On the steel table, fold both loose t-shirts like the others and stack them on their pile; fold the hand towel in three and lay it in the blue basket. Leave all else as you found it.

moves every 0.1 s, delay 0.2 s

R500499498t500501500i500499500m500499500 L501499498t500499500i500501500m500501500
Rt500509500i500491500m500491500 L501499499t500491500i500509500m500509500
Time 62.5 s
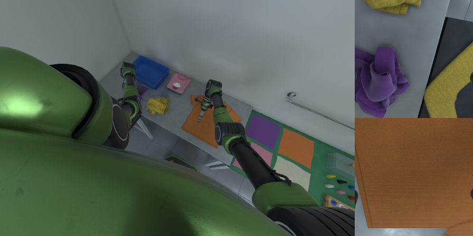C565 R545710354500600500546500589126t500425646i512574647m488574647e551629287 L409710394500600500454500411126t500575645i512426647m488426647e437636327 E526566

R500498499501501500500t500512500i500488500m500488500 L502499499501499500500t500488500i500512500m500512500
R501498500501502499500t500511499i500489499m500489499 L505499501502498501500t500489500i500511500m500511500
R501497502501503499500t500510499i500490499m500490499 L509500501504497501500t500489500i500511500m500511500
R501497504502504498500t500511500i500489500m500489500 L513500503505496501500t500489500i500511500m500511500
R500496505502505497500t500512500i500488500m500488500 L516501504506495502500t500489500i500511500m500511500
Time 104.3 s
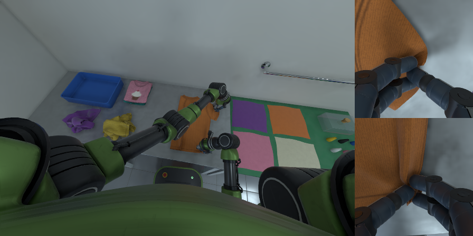C561 R536693295500600500598500480000t500492645i512504646m488504646e547650206 L569689367500600500600500503000t500500644i512495647m488499645e492622305 E505562

R494491500 L481471502500505500500
R492491500 L478469503500505500500
R491491500 L475471503500505500500
R491492501 L473472504500505500500
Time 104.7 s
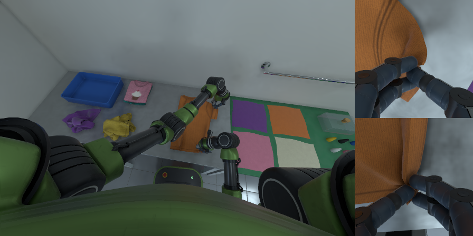C561 R534690295500600500598500480000t500492645i512504646m488504646e549651207 L564679369500600501600500498000t500500644i512495647m488499645e487626305 E505562

R490492501 L472475504499505501500
R490493501 L471478504499505501500
R489493501 L469481505499506501500
R490495501 L468485505500506500500
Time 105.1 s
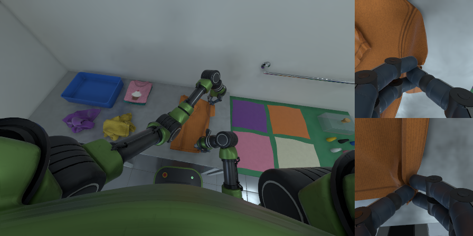C561 R531687296500600500598500480000t500492645i512504646m488504646e551651208 L555671370500600500600500492000t500500644i512495647m488499645e483628305 E505562

R489496501 L467488505500506500500
R489497501 L467492505500505500500
R489498501 L467496505500505500500
R489499501 L467501505499505500500
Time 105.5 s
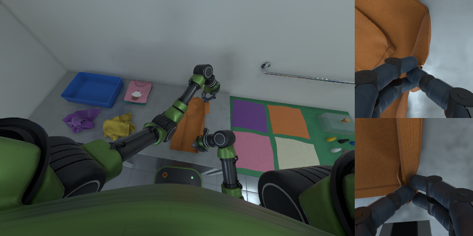C561 R528686297500600500598500480000t500492645i512504646m488504646e553652210 L544666373500600501599500485000t500500644i512495647m488499645e478631306 E505562

R489500501 L467505504499506500500
R490501501 L468508505500506500500
R490502501 L469512504500506501500
R490503501 L470516504500505501500
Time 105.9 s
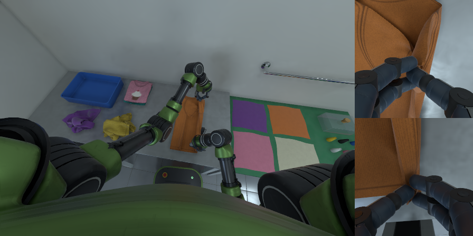C561 R525686297500600500598500480000t500492645i512504646m488504646e554652211 L534667374500600500598500480000t500500644i512495647m488499645e474633307 E505562

R490504501 L472519504500505500500
R491505500 L473522504500505500500
R492506500 L475525504500505500500
R493506500 L478525503500505500500
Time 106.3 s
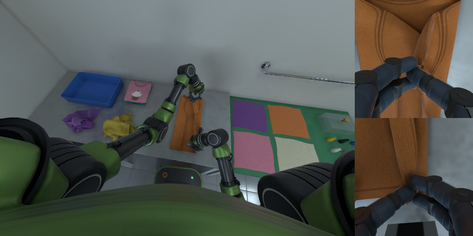C561 R522687298500600500598500480000t500492645i512504646m488504646e556652212 L525673376500600500596500474000t500500644i512495647m488499645e469635306 E505562

R494506500 L481525503500505500500
R495505500 L484524502500505500500
R496505500 L487522501
R497505500 L489518500500503500500
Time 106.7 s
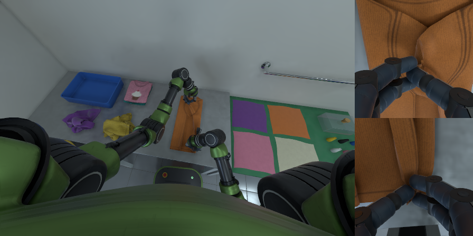C561 R519689298500600500598500480000t500492645i512504646m488504646e557653213 L517683378500600500594500467000t500500644i512495647m488499645e464637306 E505562

R497504500 L492515500
L494511500500502500500
R498501499 L496507500
R499501499 L498504500
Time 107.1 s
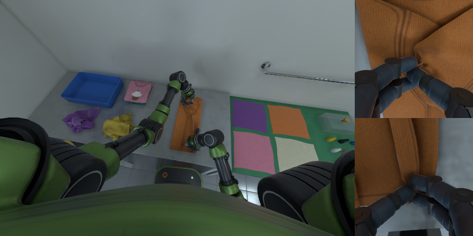C561 R518691299500600500598500480000t500492645i512504646m488504646e557653213 L514689379500600500593500464000t500500644i512495647m488499645e463638306 E505562

hold
hold
hold
hold
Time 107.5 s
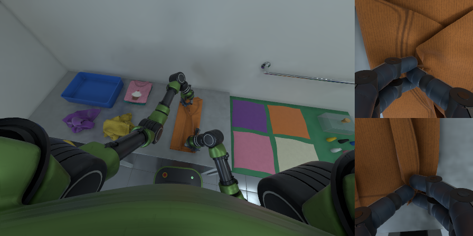C561 R518691299500600500598500480000t500492645i512504646m488504646e557653213 L513690379500600500593500464000t500500644i512495647m488499645e463638306 E505562

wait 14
Rt500526485i500480489 Lt500478486i500521488m500516491
Rt500517490i500489493m500489493 Lt500488492i500512493m500508495
Rt500498498i500507499m500506499 Lt500508499i500495498m500491500
Rt500485500i500519500m500518500 Lt500517501i500486499m500485501
Rt500482502i500520501m500519501 Lt500524502i500483500m500483501
Rt500485502m500515501 Li500484502m500484502
Rt500494501i500506501m500507501 Lt500510501i500491501
Rm500502500
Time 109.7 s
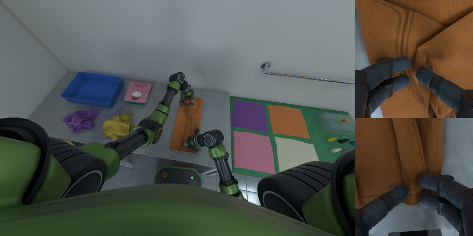C561 R518691299500600500598500480026t500478645i512521646m488520646e557653213 L513690379500600500593500464019t500519645i512482646m488483646e463638306 E505562

L499499499
R499500499
R498500499 L498499499
R497500499 L497500500
R496500500 L496500500
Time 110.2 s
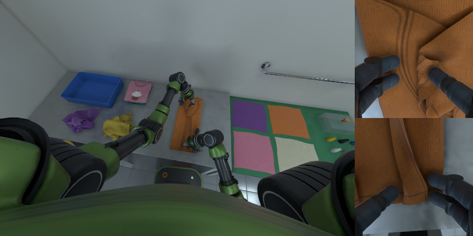C561 R518691299500600500598500480032t500474646i512524647m488524646e558653213 L513690379500600500593500464032t500525645i512476647m488476647e463638306 E505562

R495500500 L495499500
R495500500 L495499500
R494500500 L494499500
R493500501 L493499500
